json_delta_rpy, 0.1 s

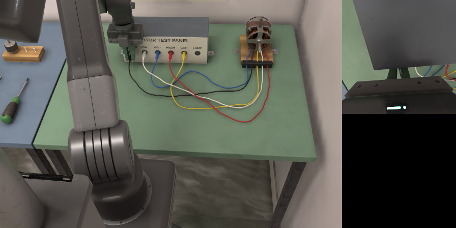R 591 79 858, 0 0 -100, 2 -100 0, 10. Camera -326 -226 1699, 62 12 -77, 12 -99 -6

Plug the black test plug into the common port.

{"arm": {"position": {"x": 3.0, "y": 0.1, "z": -0.6}, "grip": 0.00}}
